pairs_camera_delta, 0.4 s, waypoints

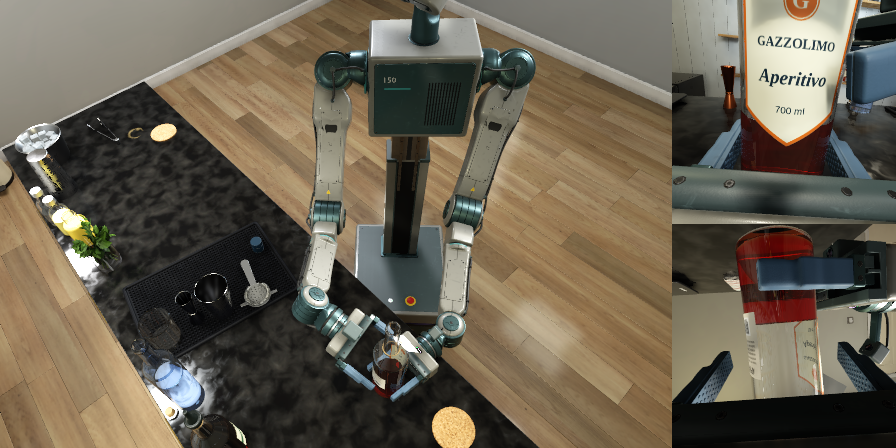R 106 307 1015, 80 58 -17, 59 -66 46, 110. L 111 364 1062, -81 49 -31, -58 -62 52, 76. Camera 1168, -6 -61 -79

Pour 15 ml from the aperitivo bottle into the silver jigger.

R: position x=+14 y=+10 z=-3 rotation rx=-0.1 ry=+0.0 rz=+0.2 grip=+1 | L: position x=+0 y=-2 z=-1 rotation rx=-0.1 ry=+0.0 rz=+0.0 grip=-10
